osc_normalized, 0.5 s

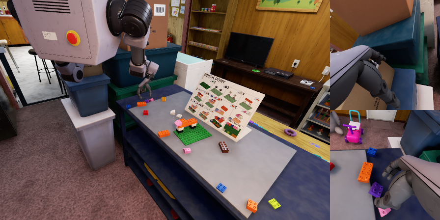R 479 -112 56, -22 -29 -93, -25 94 -23, 58, tips 15 10 124, 24 83 125, 5 83 125, -11 40 66, -27 38 59. L 470 275 352, 0 0 -100, -100 0 0, 96, tips 15 12 123, 26 -105 124, 5 -106 125, -16 -106 122, -40 -102 103. Base. Camera -586 -456 642, 83 14 -53, 20 -98 5

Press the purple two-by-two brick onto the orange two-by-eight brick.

[-0.021, -0.026, -0.047, -0.005, 0.020, -0.014, -0.03, -0.001, 0.035, 0.000, 0.000, -0.033, 0.001, 0.000, -0.028, 0.000, 0.000, 0.000, 0.000, 0.000, 0.000, 0.000, 0.000, 0.000, 0.000, 0.000, 0.000, 0.000, -1.00, 0.000, 0.000, 0.000, 0.000, 0.000, 0.000, 0.000, 0.000, 0.000, 0.000, 0.000, 0.000, 0.000, 0.000, 0.000, 0.000, 0.000, 0.000]
